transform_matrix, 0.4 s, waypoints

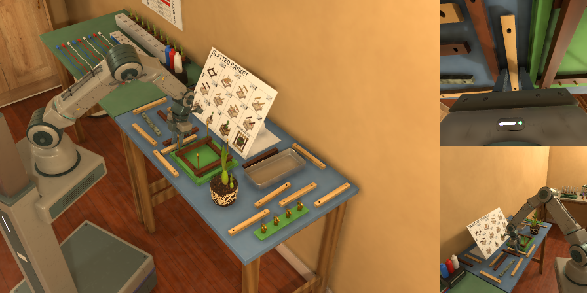R 439 -259 18, -20 8 -98, -35 -94 -1, 27. Base. Camera -698 -1194 1298, 63 40 -66, 53 -85 -2
matrix: 0.914 -0.351 -0.202 0.439 -0.342 -0.936 0.082 -0.259 -0.218 -0.006 -0.976 0.018; gripper: 0.027
base: 0.000 0.000 0.000

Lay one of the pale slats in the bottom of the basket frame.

matrix: 0.914 -0.351 -0.202 0.439 -0.342 -0.936 0.083 -0.259 -0.218 -0.007 -0.976 0.024; gripper: 0.000
